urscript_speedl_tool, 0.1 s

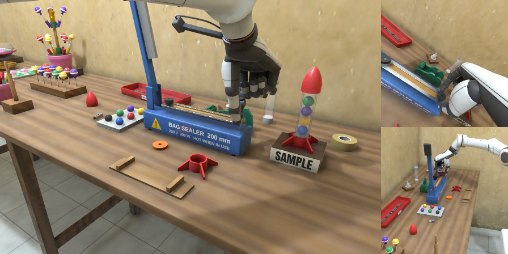R 119 240 602, 0 100 0, 54 0 84, 15, tips 14 40 177, 29 89 178, 10 63 99, -14 58 89, -31 58 80. Base. Camera 344, 0 42 91, 100 0 0

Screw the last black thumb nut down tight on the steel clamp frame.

speedl(in_tool([0.000, 0.000, 0.000, 0.00, 0.00, 0.00]), a=5)
rq_move(250)
set_thumb([-0.007, 0.027, -0.004])
set_index([0.006, -0.026, -0.004])
set_middle([0.000, 0.000, 0.000])
set_ring([0.000, 0.000, 0.000])
set_little([0.000, 0.000, 0.000])
set_base([0.000, 0.000, 0.00])
